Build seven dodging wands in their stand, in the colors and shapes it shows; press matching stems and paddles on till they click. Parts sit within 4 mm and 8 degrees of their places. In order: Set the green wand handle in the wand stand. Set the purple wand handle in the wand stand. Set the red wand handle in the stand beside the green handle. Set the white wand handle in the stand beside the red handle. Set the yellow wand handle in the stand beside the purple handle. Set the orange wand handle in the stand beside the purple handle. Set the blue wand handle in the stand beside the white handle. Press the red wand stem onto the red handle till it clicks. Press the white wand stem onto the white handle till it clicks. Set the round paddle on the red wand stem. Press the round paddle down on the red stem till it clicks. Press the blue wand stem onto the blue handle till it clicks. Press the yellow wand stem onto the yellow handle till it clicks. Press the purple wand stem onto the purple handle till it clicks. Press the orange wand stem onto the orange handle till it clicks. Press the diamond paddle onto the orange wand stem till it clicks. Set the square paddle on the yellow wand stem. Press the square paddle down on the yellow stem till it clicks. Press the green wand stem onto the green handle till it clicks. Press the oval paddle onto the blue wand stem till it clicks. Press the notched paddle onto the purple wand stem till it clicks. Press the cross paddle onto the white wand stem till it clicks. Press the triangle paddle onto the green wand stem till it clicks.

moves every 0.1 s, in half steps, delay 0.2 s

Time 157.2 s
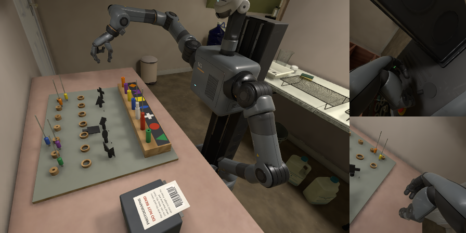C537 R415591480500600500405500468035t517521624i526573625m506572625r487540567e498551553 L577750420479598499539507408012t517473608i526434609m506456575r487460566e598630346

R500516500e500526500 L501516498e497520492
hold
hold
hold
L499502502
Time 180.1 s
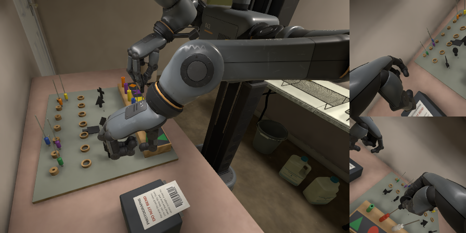C537 R479562372492600494413491452000t517540623i524553625m506552624r487542557e468502467 L481573313499600500599500515020t517479608i526428609m506456574r487460566e594516324

R499532502
R496502498500500500500
R496502500503500499500
hold
hold
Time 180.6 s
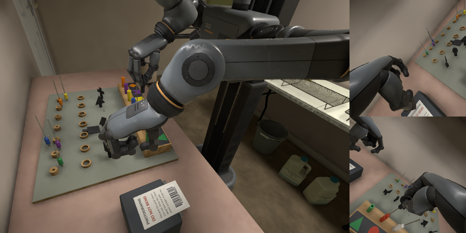C537 R480561372492599494413490452000t517540623i524553625m506552624r487542557e468502467 L481573313499600500599501515020t517479608i526428609m506456574r487460566e594516324

hold
R500504500
hold
R499504502t503520492i499489496m500490495
R500502504t500499500i500499500m500499500
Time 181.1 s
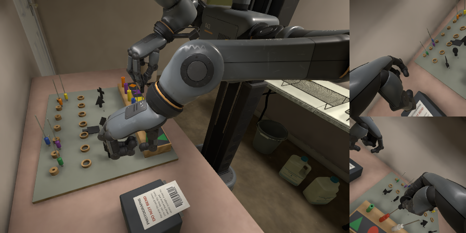C537 R479561372492600494413490452000t517540623i524553625m506552624r487542557e468502467 L481573313499600500599500515020t517479608i526428609m506456574r487460566e594516324

Ri500501500m500501500
R499502502t500499500i500501500m500502500
R498502499500498500500t500499499i500502499m500502499
Rt500498499i500503499m500502499
R500500500t500492500i501509500m500508500r500499504
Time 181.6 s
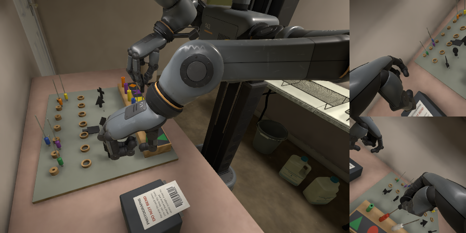C537 R479561373492600495413491452001t517538623i524555625m506554625r487542557e468502468 L481573313500600500599500515020t517479608i526428609m506456574r487460566e594516324

Ri501508500r500498506
Rt500496501i500504500r500498506
R500492500t500498500i500502500m500504500r500499505
R500466500t500496500i500504500m500505500r500500504
R497440501
